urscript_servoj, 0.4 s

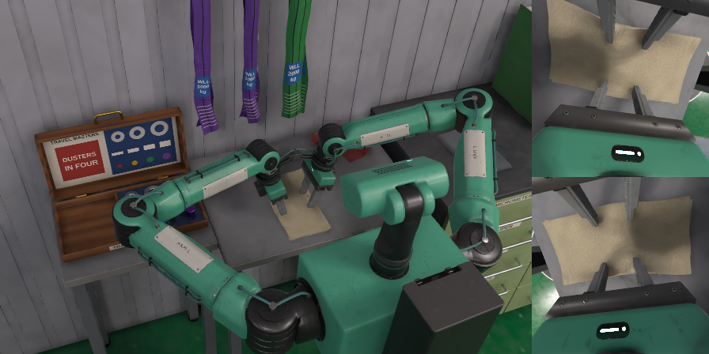R joints 109 35 -110 113 -74 61 -14, 516 -66 19, 1 27 -96, 100 -6 -1, 46. L joints 93 30 -91 108 98 -75 -17, 521 20 18, -3 -28 -96, -100 7 1, 46. Torso joints 460. Base. Camera -528 555 1282, 65 -30 -70, -40 -92 3
servoj([1.9058, 0.6079, -1.9159, 1.9724, -1.2989, 1.0683, -0.2464]) # right
rq_move(148) # right
servoj([1.6244, 0.5302, -1.5817, 1.8892, 1.7024, -1.3038, -0.2939]) # left
rq_move(149) # left
set_torso([0.460])
set_base([0.000, 0.000, 0.0000])

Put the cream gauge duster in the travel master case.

servoj([1.8942, 0.6027, -1.9204, 1.9681, -1.3089, 1.0598, -0.2451]) # right
rq_move(154) # right
servoj([1.6153, 0.5268, -1.5863, 1.8851, 1.6932, -1.2975, -0.2951]) # left
